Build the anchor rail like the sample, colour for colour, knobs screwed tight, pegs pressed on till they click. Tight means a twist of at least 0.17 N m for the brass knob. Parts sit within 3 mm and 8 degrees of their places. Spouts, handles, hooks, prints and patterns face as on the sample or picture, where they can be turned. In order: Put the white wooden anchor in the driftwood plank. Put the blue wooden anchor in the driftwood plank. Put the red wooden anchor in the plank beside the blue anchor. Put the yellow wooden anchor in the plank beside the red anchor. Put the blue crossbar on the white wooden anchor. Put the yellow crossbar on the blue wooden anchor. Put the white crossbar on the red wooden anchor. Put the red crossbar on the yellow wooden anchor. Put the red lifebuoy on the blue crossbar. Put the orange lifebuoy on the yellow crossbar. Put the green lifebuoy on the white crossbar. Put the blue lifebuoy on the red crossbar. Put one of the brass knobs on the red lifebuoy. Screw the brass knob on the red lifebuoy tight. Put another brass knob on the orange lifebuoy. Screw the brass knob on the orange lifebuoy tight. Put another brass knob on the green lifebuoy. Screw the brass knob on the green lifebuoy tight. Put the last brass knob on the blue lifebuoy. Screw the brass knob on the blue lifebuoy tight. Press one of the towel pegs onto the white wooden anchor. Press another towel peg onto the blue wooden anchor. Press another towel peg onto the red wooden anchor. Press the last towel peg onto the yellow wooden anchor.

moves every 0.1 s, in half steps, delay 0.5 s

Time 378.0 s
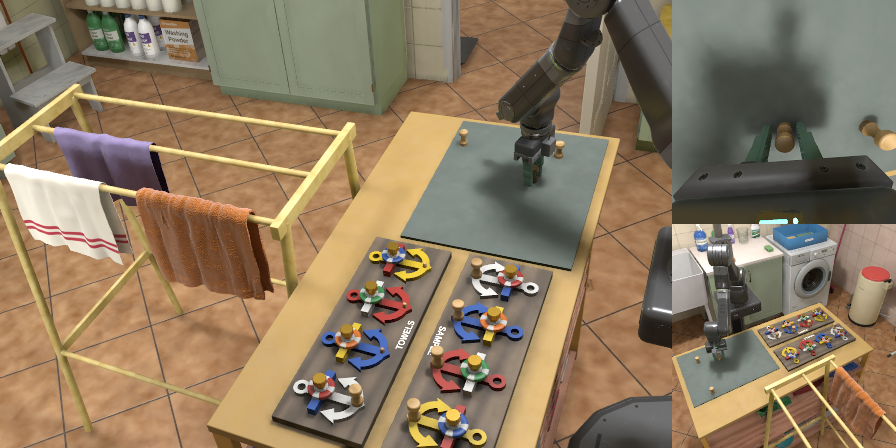C540 R587775600500600500563500578035e600637554

hold
R501480498
R500460496
R494432487
R483414472
R464420445
R445440421
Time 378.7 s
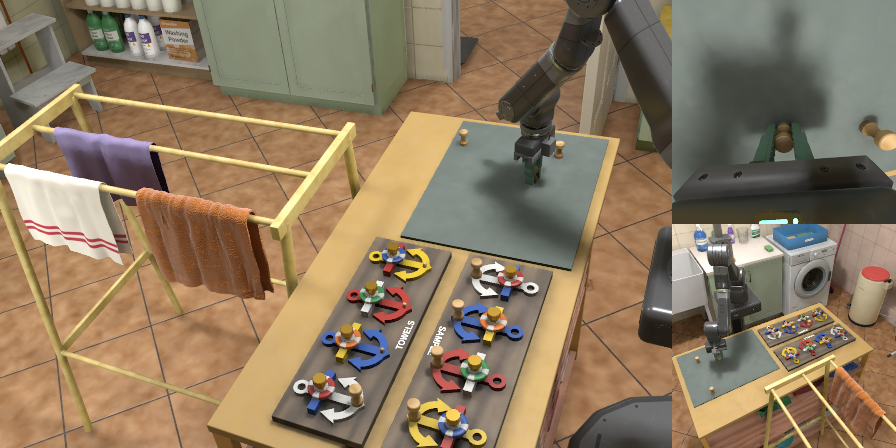C540 R587775600500600500563500578021e600637554

R430466404
R424486393
R422496388
R422498388499500502500
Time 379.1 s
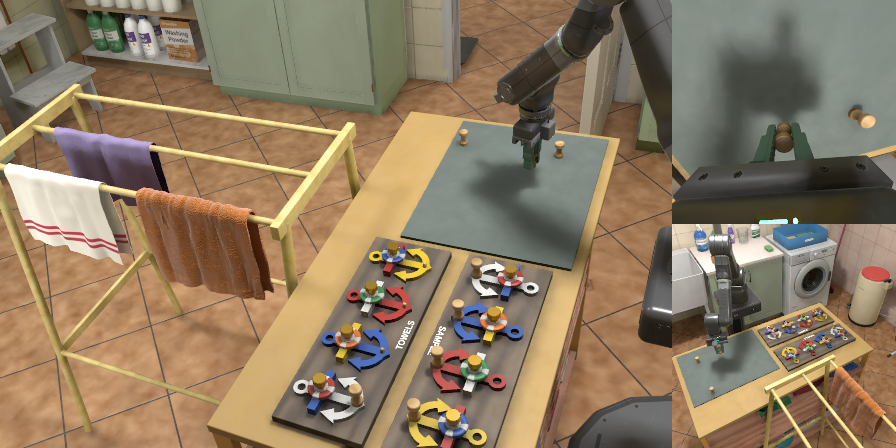C540 R584760596500600500563500578021e604629546

R423500390
R421500390
R421500390
R421498390
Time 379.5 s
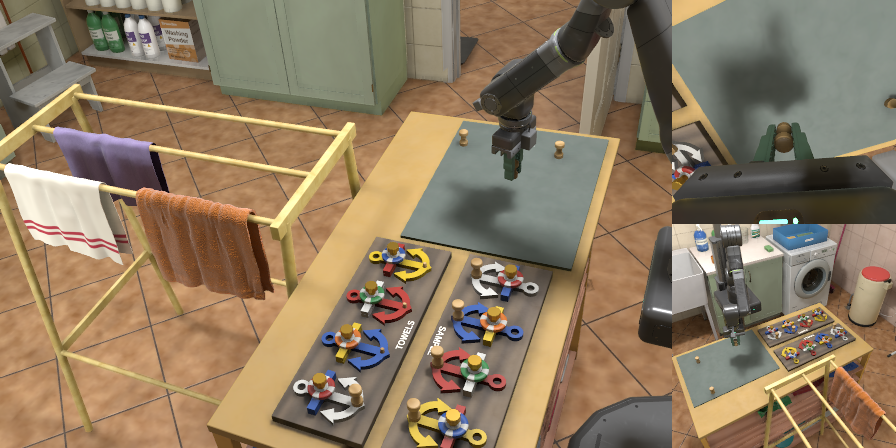C540 R568754576501600500563499578021e601622531

R421498390
R421500390
R421500390
R420500391
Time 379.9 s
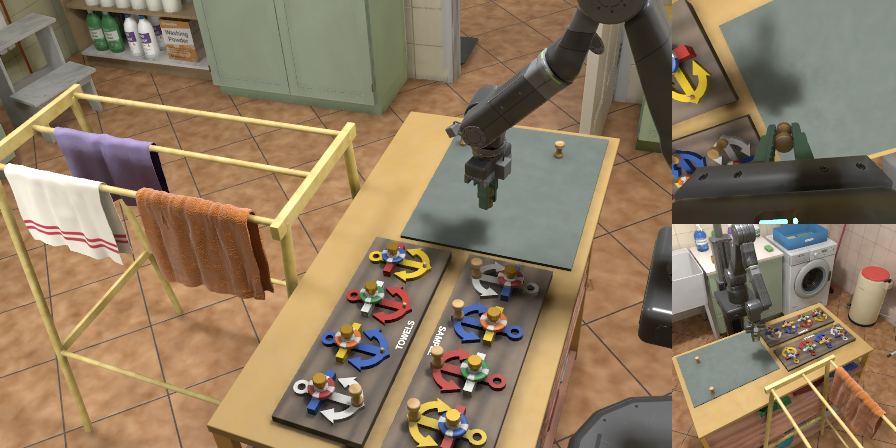C540 R551754552500600501563499578021e594621517

R420500391
R420500391
R423500390
R423500390
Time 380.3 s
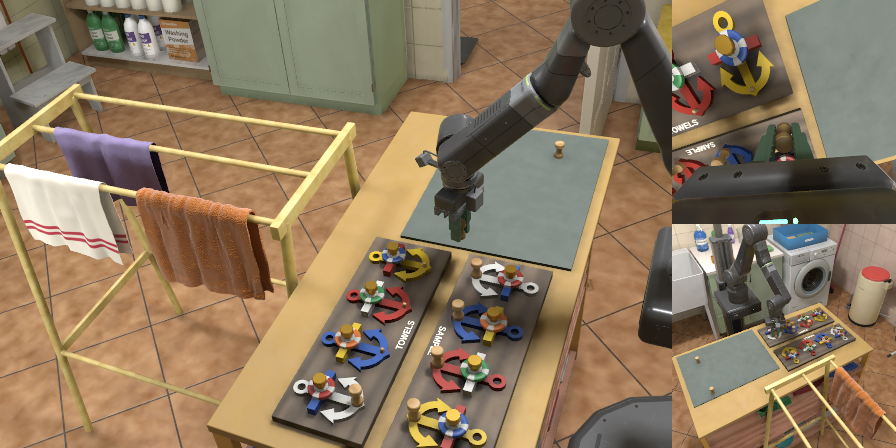C540 R533754529500600501563499578021e586623504

R422500392
R423506395
R432520405
R444536422
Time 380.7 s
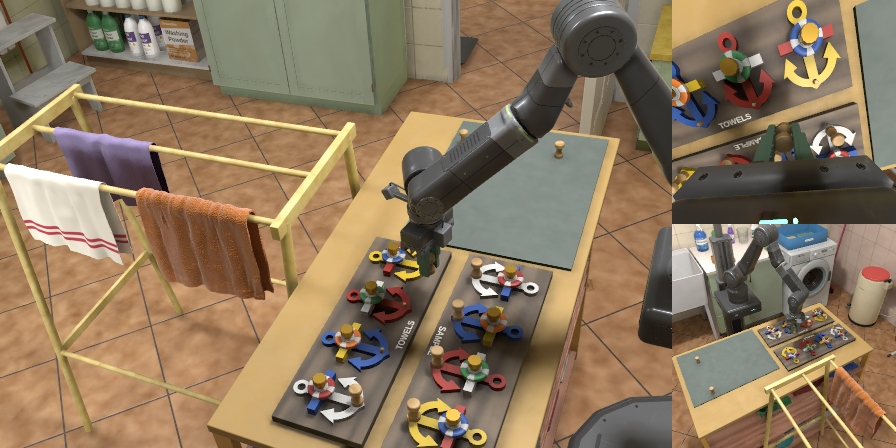C540 R515754505500600501563499578021e579627492

R466546455
R486548480
R499534497
R502516501
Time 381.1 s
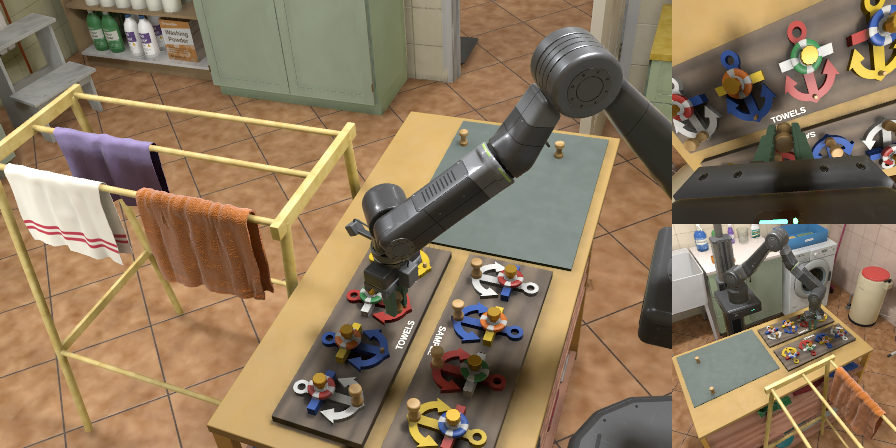C540 R498755482500600501563499578021e571636479

R504504501
hold
hold
hold
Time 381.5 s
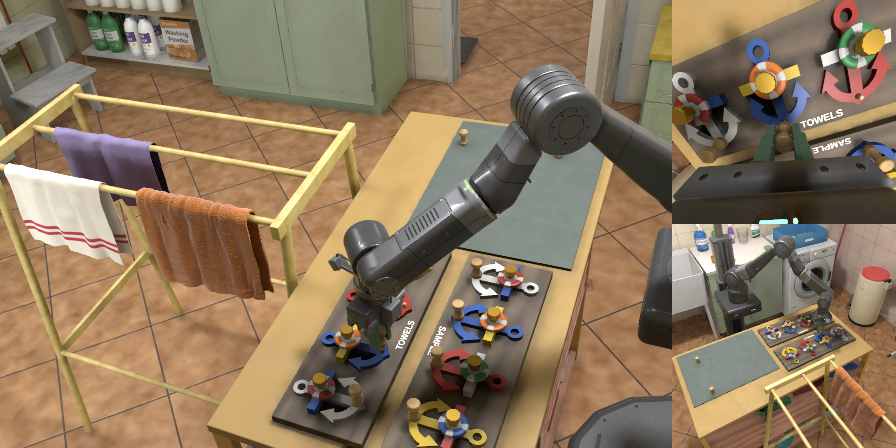C540 R491765473500600500563500578021e563646473

hold
R503498503
R504498506
hold
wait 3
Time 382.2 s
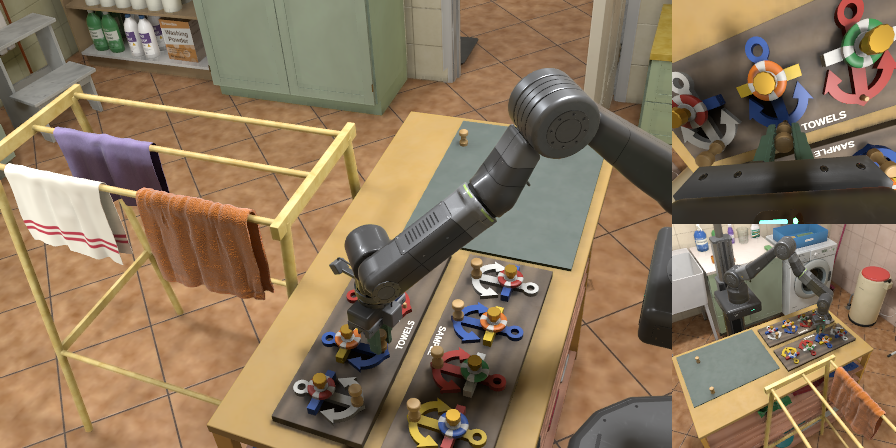C540 R491766473500600500563500578021e562647472

R502500501
R502504501
R502506501
R502506501
R502506501
R502508501
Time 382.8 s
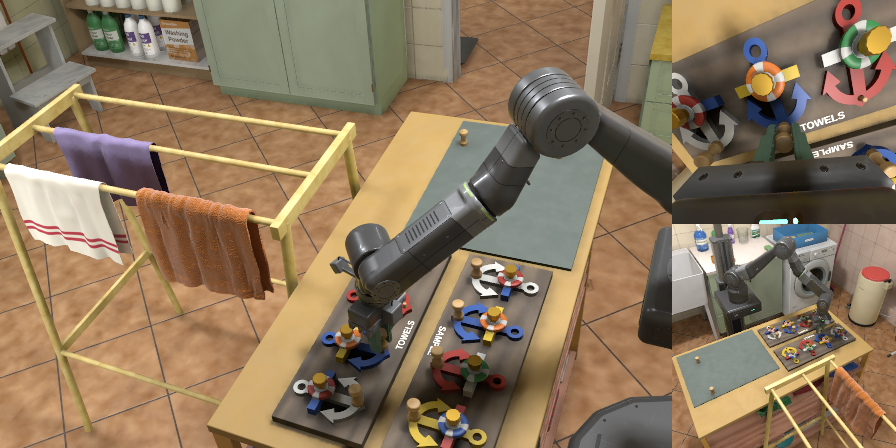C540 R492766474500600500563500578021e562647473

R504508501
R504510501
R502512501
R502514501
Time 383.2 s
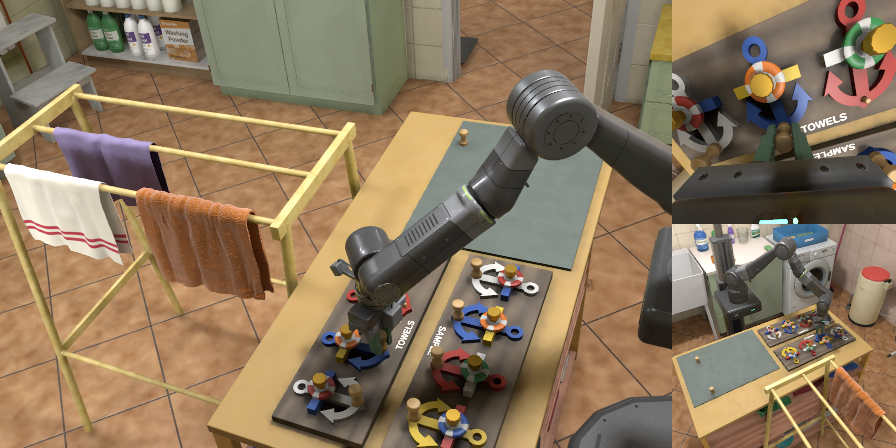C540 R491768474500600500563500578021e562648473

R502518501
R502516501
R502518501
R502520501
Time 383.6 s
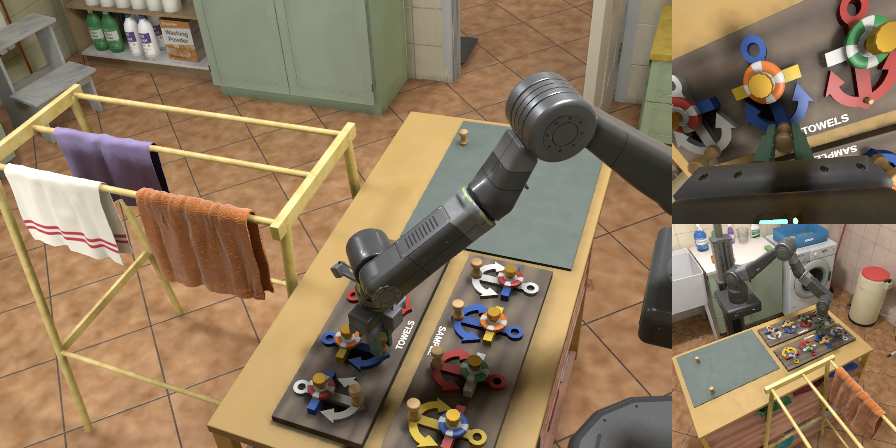C540 R492769474500600500563500578021e561649472

hold
hold
R504512501
R504504501
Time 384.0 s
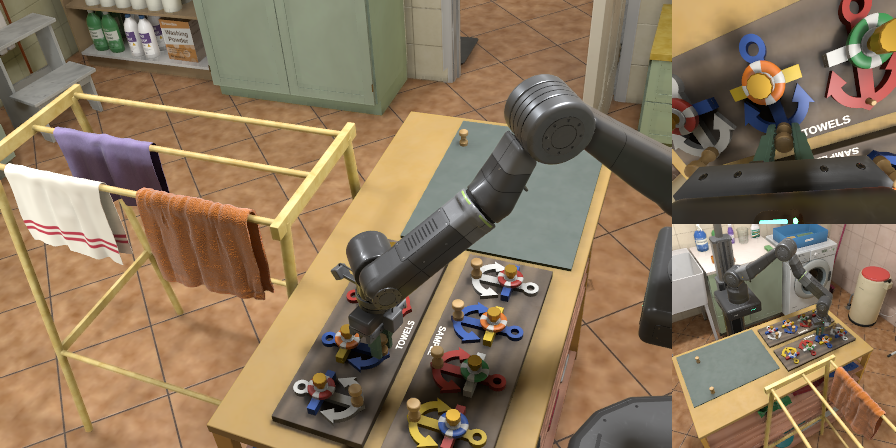C540 R491770474500600500563500578021e560650472

R504500501
R502496501
R502494501
hold
hold
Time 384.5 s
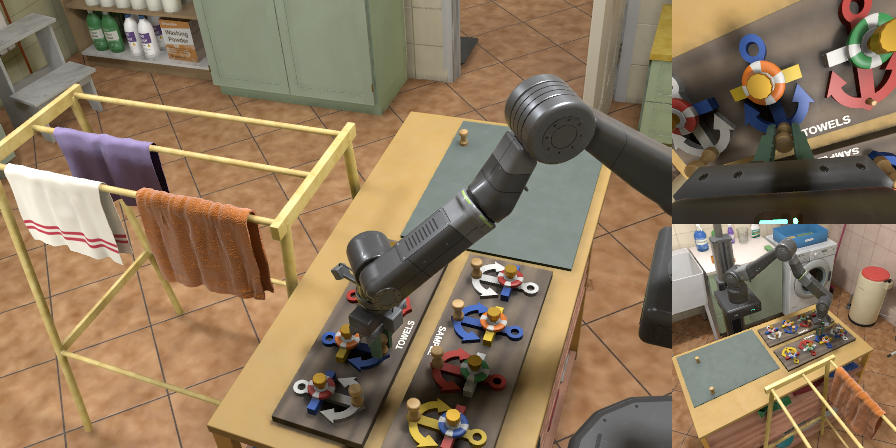C540 R491770474500600500563500578021e560650472

R502496501
R502500501499500502510
R502500501500500500509
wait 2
R504496501
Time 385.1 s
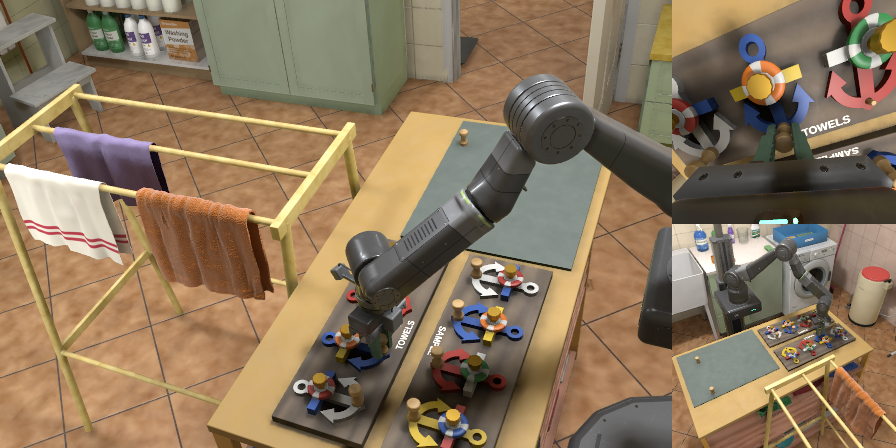C540 R491770474500600500563500578021e561649472

R504482501
R504464501
R504440501
R503424503
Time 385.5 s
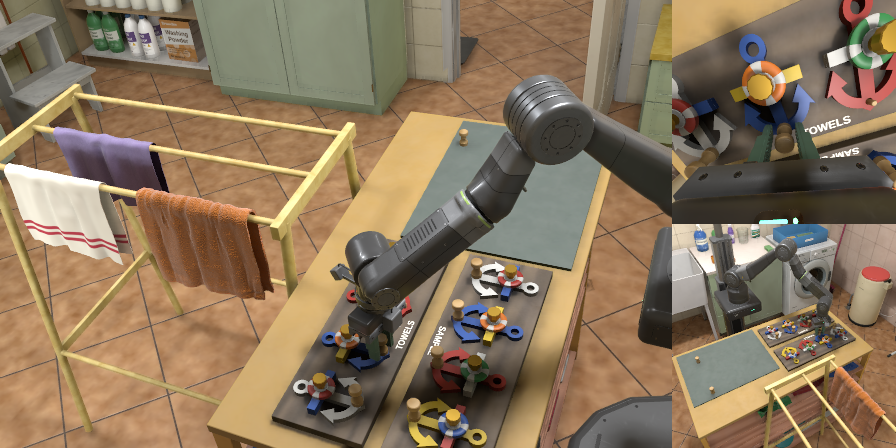C540 R491770474500600500563500578031e560650472

R506430511
R511446528500500500505
R520466559
R532478590
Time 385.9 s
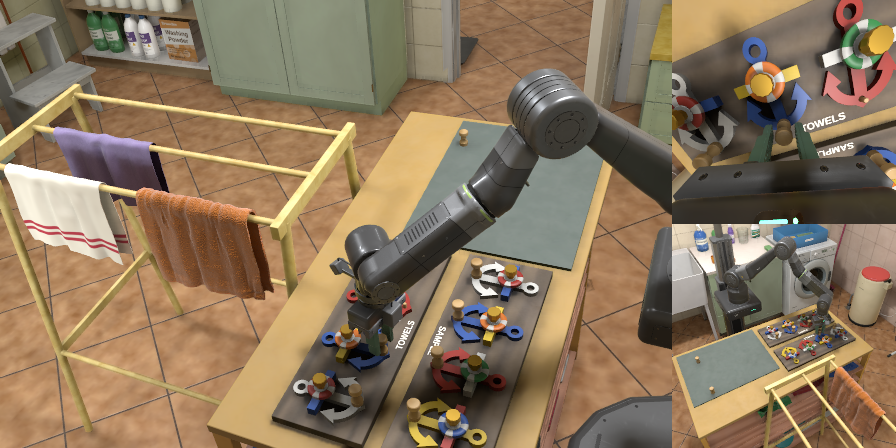C540 R492765474500600500563500578030e562647473

R541490610500498500500
R543496620
R543500622500498500500
R543502622
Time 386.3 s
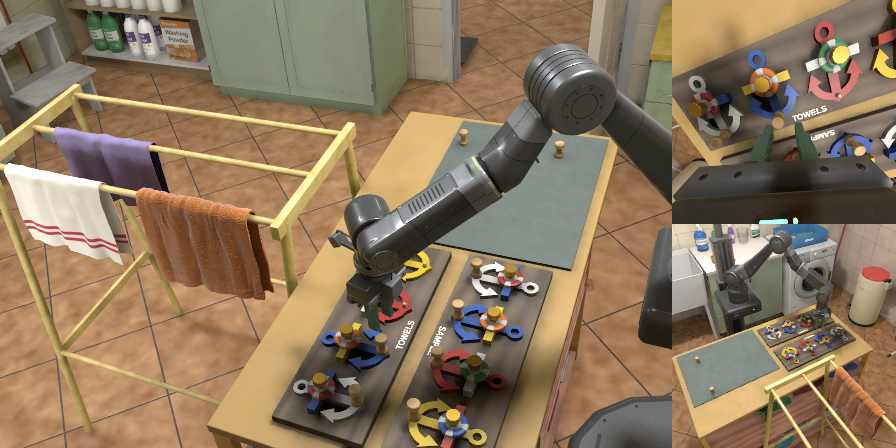C540 R493752478500600500563500578030e568640475

R542500624500498500500
R544500624
R544502623502498501500
R544502623
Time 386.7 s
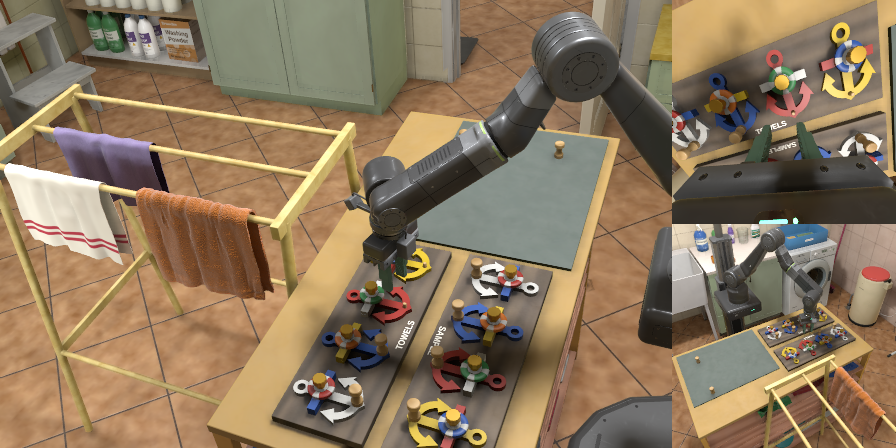C540 R501750502500600500562500578035e572634487

R543500622
R543500622500498500500
R543500622
R543500622
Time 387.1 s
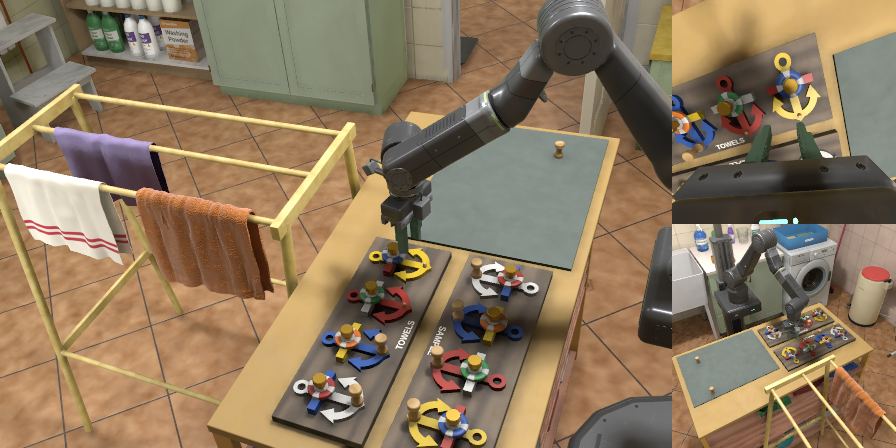C540 R511751529500600499561501579035e575631501

R543502622503498499500
R543502622
R543502622500498500500
R543502622500498500500
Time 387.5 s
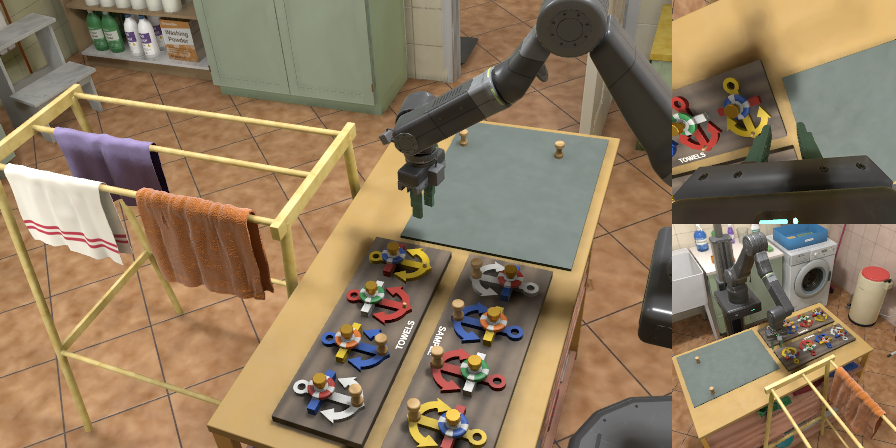C540 R520751555500600499560501580035e578631515

R543500620
R543500620502498501500
R543500620
R541502619
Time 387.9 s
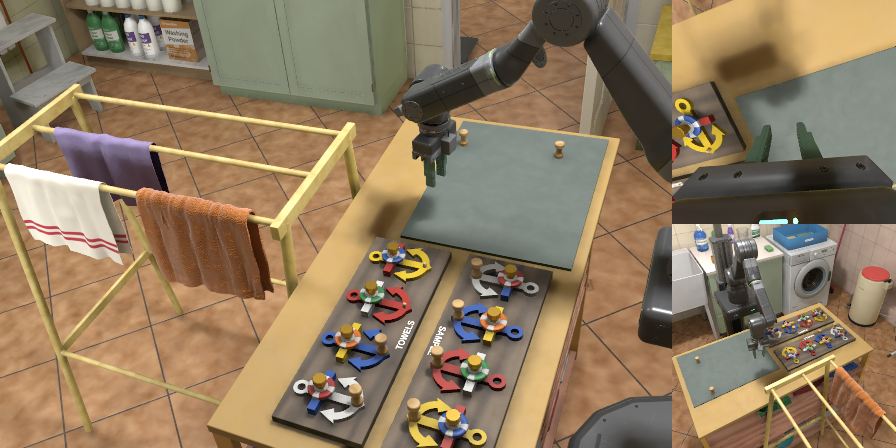C540 R529752581500600500559500581035e581635529

R541502621503498499500
R541502619
R539508610500498500500
R535516593
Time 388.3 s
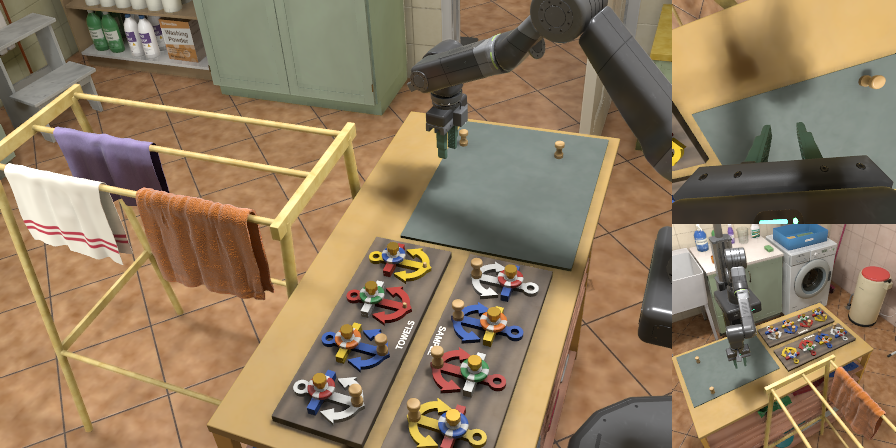C540 R539752608500600499558501582035e584641544

R522526560
R510528530
R503522508
R502512501
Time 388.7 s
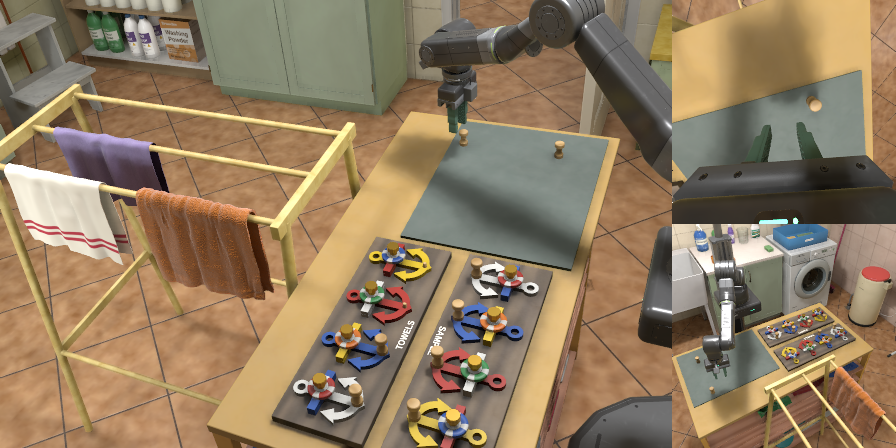C540 R548753634500600500557500582035e588652559

hold
hold
hold
hold
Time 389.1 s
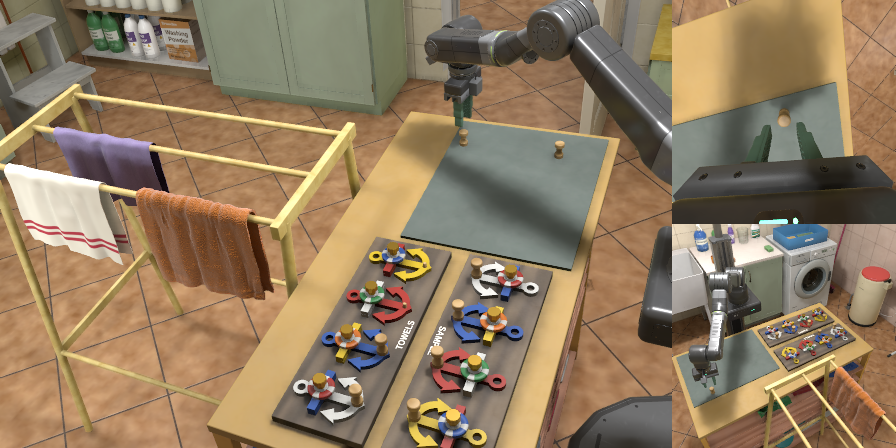C540 R552759646500600499556501583035e589663569

hold
R500498494
R498498493
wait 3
R503508497
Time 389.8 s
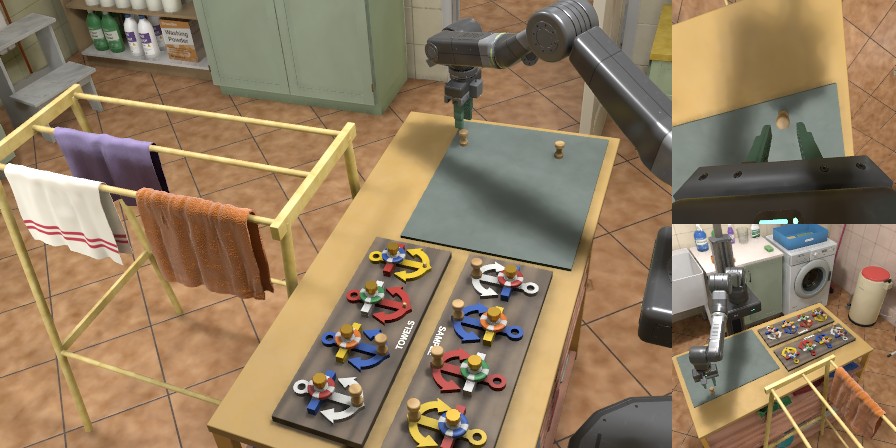C540 R552760646500600500556500583035e589664569

R503520497
R503534497
R501542498
R501544498
R501538498
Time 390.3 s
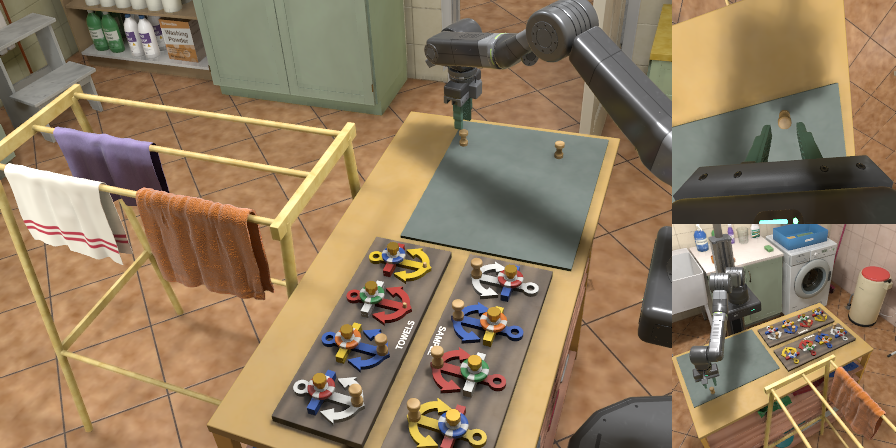C540 R552760646500600500556500583035e589664569

R501528498
R501520496
R501510496
hold
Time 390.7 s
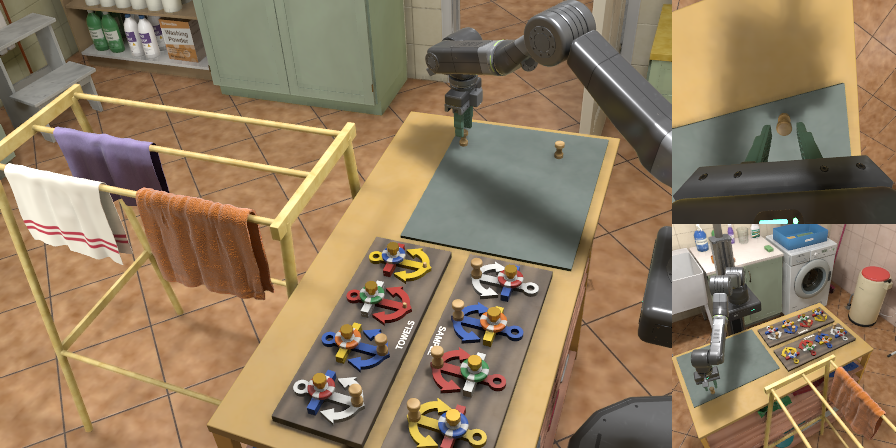C540 R552767646500600500557500583035e588667570

hold
R501498498502500501476
hold
hold
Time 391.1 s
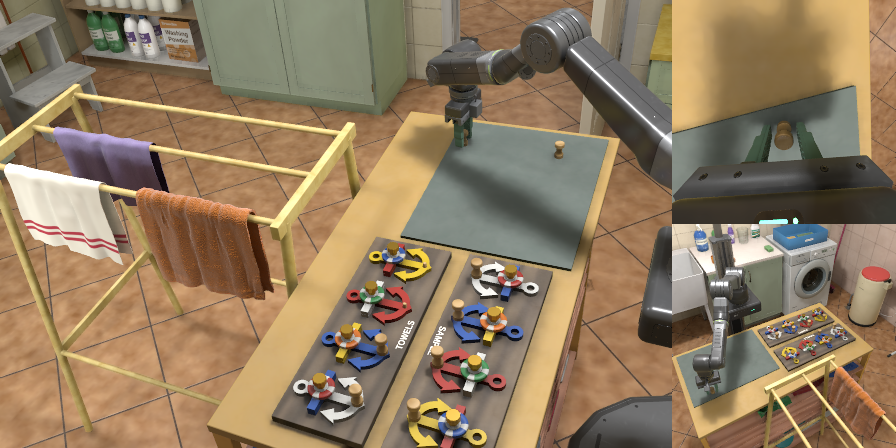C540 R552774646500600500557500583035e587671572

hold
hold
hold
hold
hold
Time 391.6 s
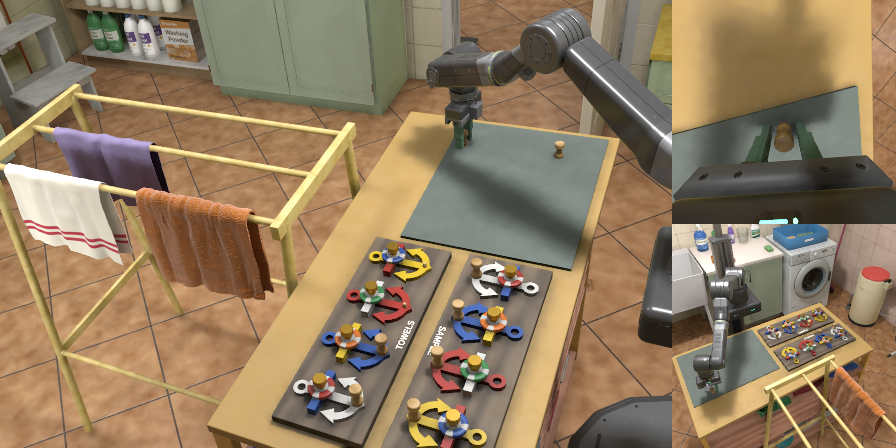C540 R552775646500600500556500583035e587671572

hold
hold
R501482498
R500462496
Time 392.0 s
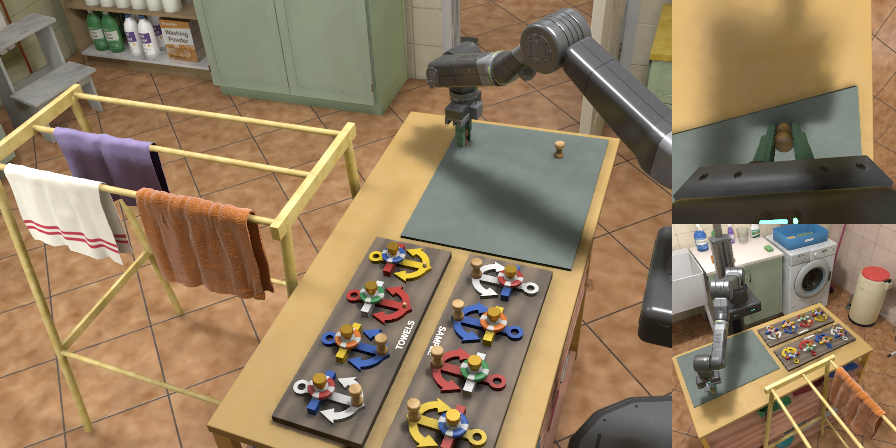C540 R552775646500600500556500583021e587671572

R497434486
R494416472
R484418442
R474436413
R466460390
R463482380
R463496376
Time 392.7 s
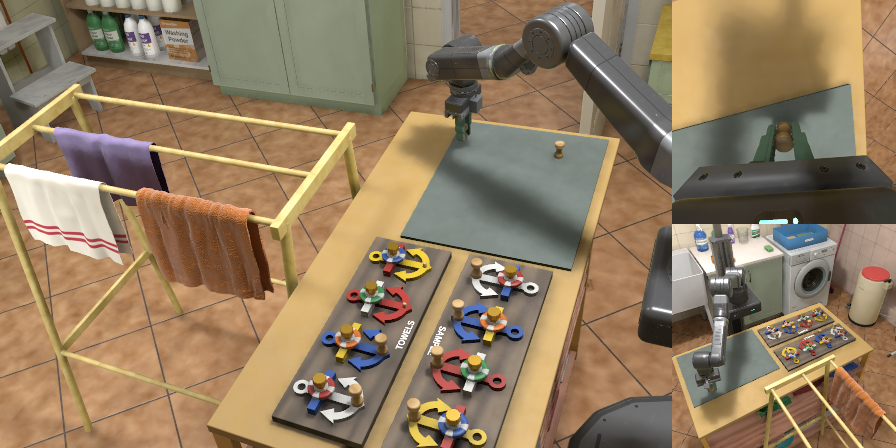C540 R552768645500600500557500583021e588666570

R462498373
R462498373
R462498373
R462498373
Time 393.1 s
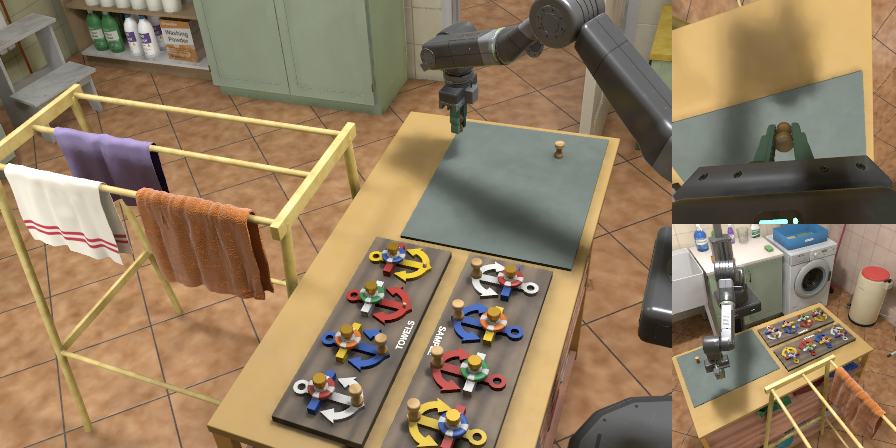C540 R546754628500600501557500582021e588650558

R462498373
R463498374
R463498374
R463498376
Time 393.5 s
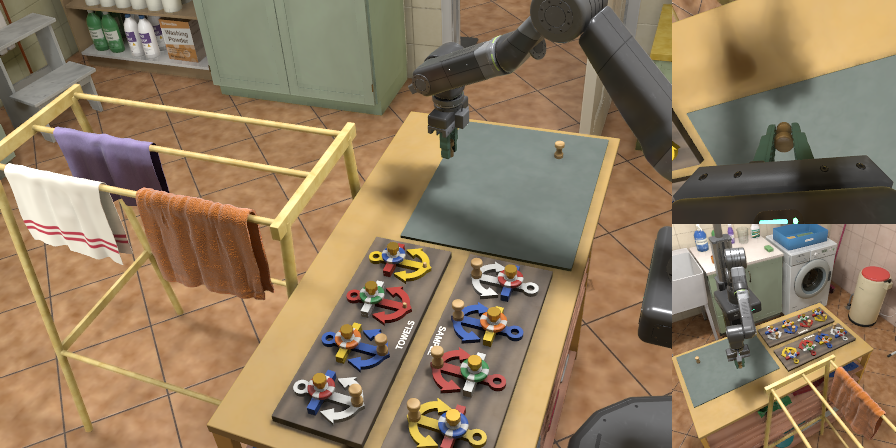C540 R537754602500600501557499582021e584640542

R461498375
R461498375
R463498376
R463498376
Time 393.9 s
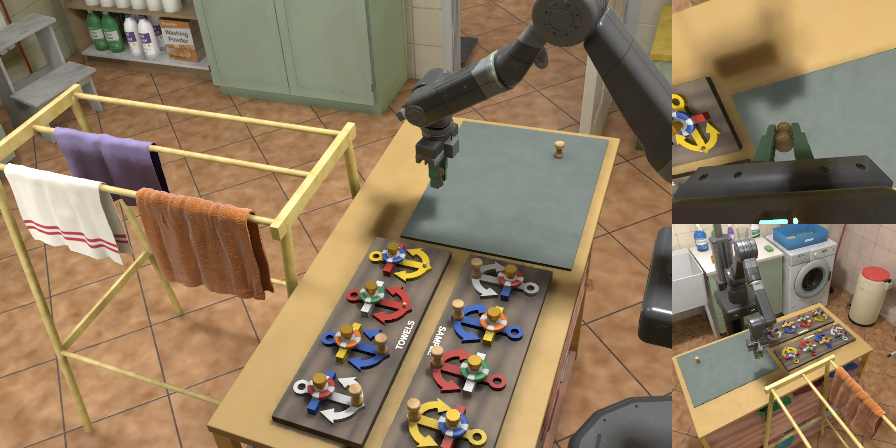C540 R528754575500600501557499582021e581634527

R463500376
R463502376
R464506378
R469522393
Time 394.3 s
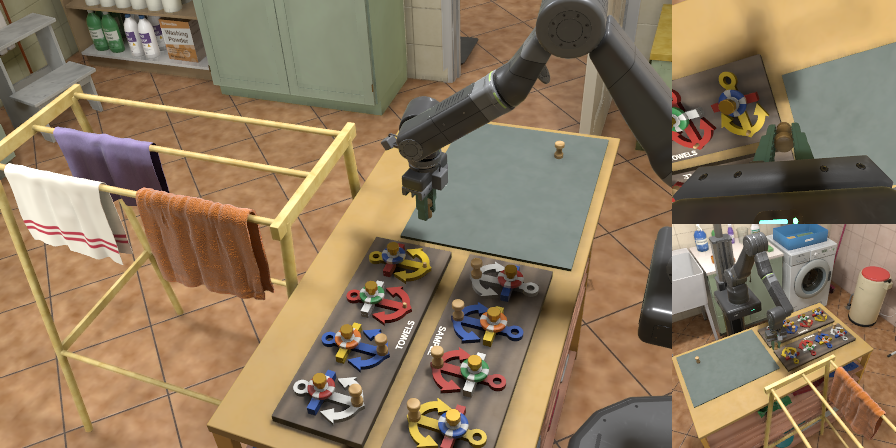C540 R519754548500600501557499582021e577631512

R474538413
R484546449
R494544478
R501532496
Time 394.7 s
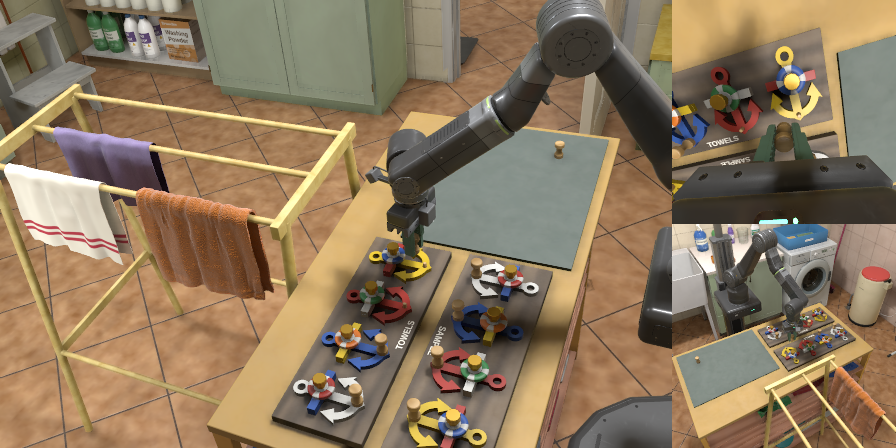C540 R510754521500600501557499582021e574632498

R504516501
R504504501
hold
R502498501
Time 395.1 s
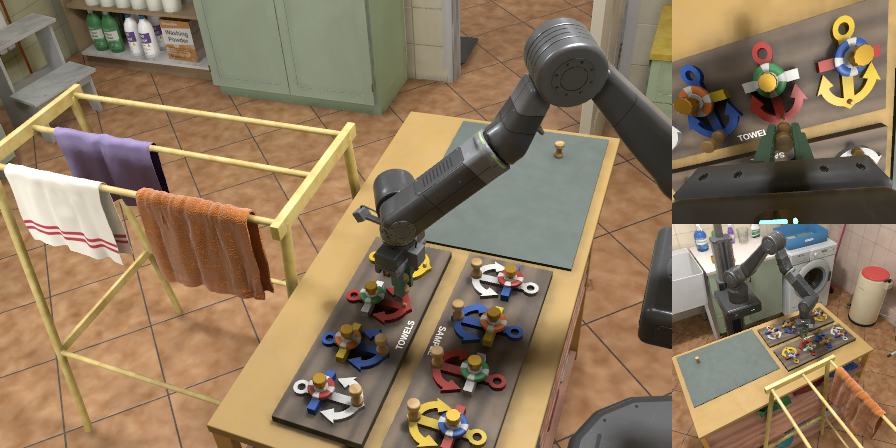C540 R504761502500600501557499583021e568637488

hold
hold
hold
R503498503
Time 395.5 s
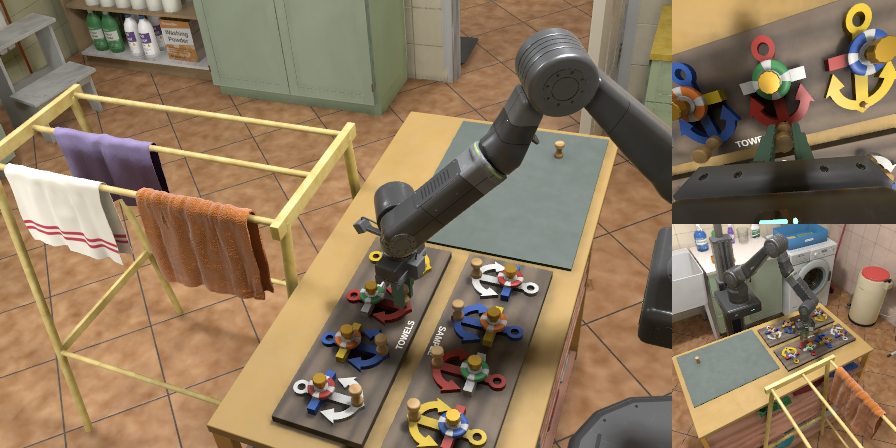C540 R504766501500600500557500583021e566640488

R504498506
hold
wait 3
R502500501
R502504501
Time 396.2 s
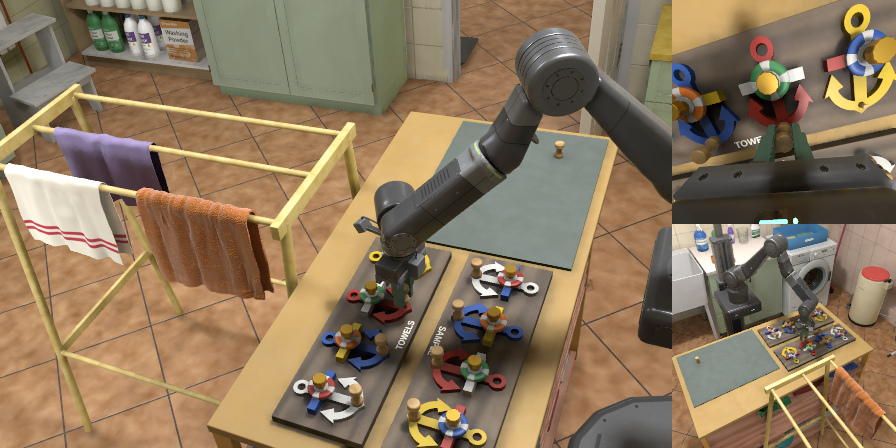C540 R504766502500600500557500582021e566640488

R502506501
R503506499
R504506500
R504508501
R501508503
R502510501
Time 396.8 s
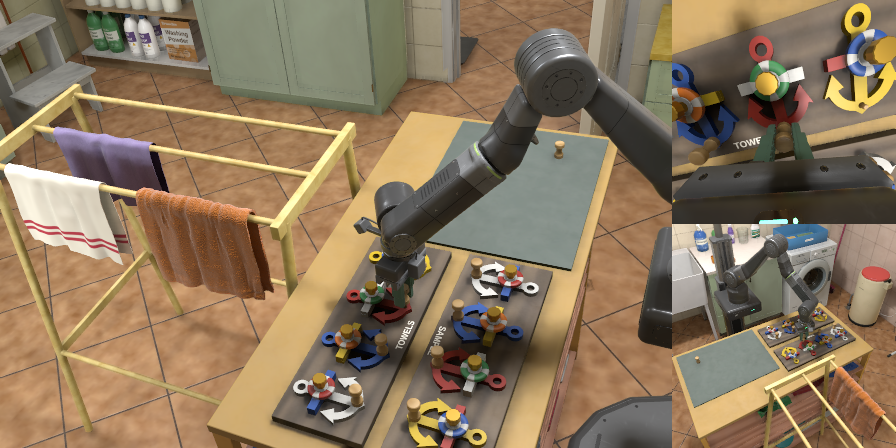C540 R504767502500600500557500583021e566640488

R502514501
R502514501
R504516501
R504520501
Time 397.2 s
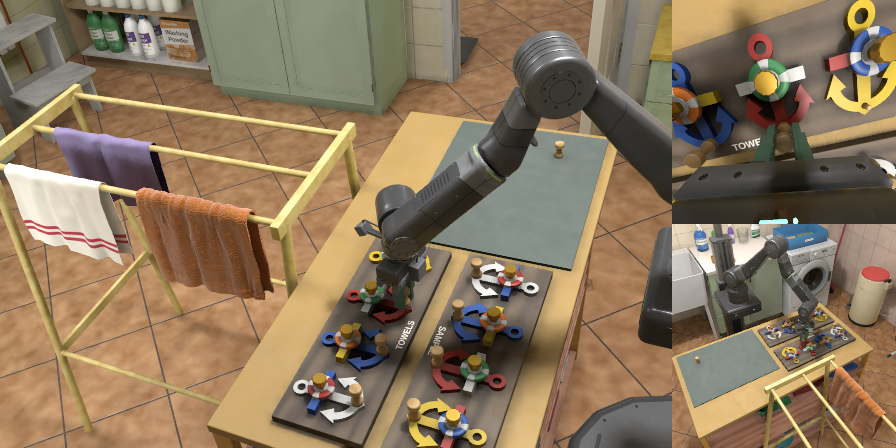C540 R504768502500600500556500583021e565641488

R504520501
R504518501
hold
hold
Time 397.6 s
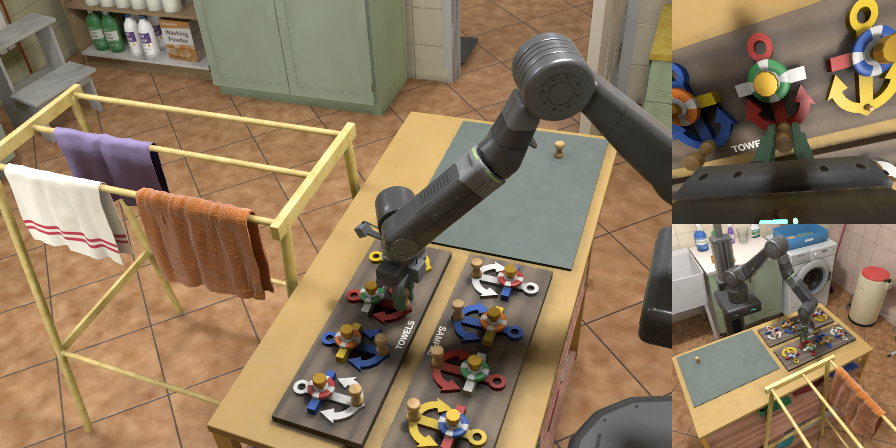C540 R504769502500600500556500583021e564642488

R504512501
R504506501
R504500501
R504496501
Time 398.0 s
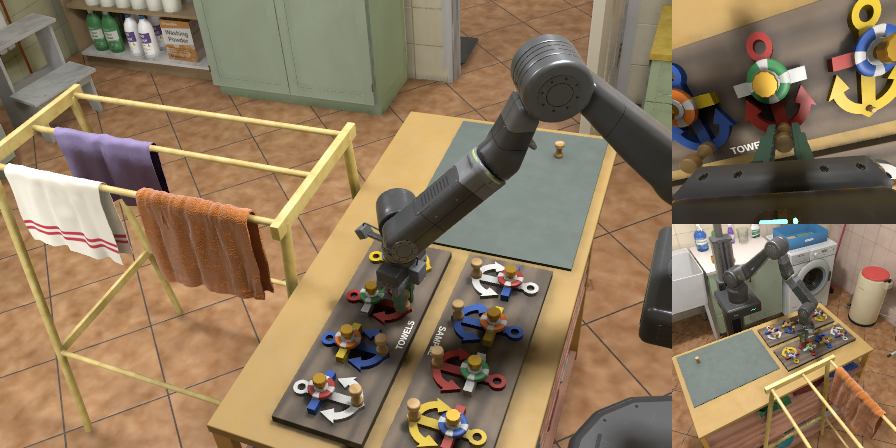C540 R504770502499600500556500583021e564642488

R504494501
hold
hold
R504498501
R504500501500500500510
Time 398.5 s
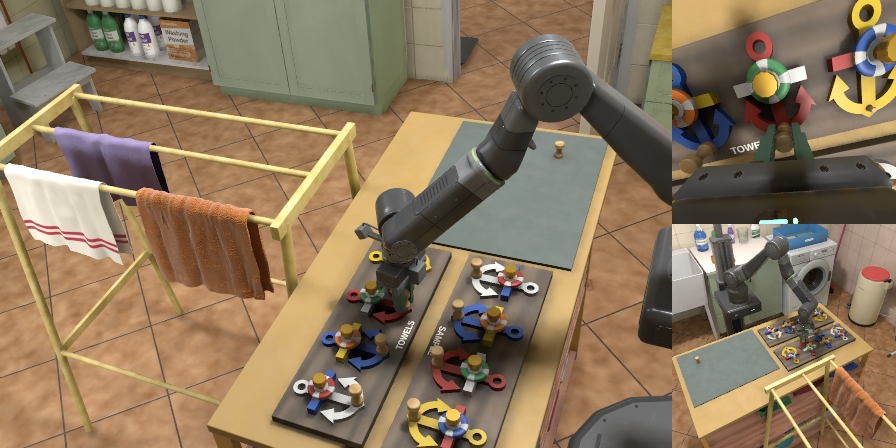C540 R504770502500600500556500583021e564642488

R504500501500500500509
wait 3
R502500501
R502496501
R502482501
